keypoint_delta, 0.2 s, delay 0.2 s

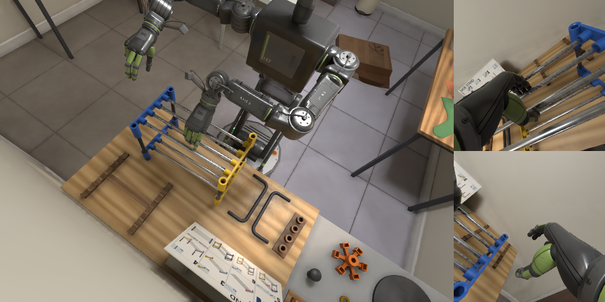R -234 638 624, -24 90 -36, -34 -42 -84, 82, tips 15 -1 125, 24 95 126, 6 95 126, -10 40 66, -22 39 59. L -36 764 463, -2 100 0, 53 1 85, 52, tips 15 -13 124, 21 -80 126, 4 -80 125, -13 -81 121, -31 -110 98. Base. Camera 1037, 10 89 45, 99 -11 0

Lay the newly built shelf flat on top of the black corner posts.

R500500500502502504499498496t499499500i500500500m500500500r500500499l500500500 L500504500493499489508499513t500492500i500503500m500503500r500501500l500498499 B500500500
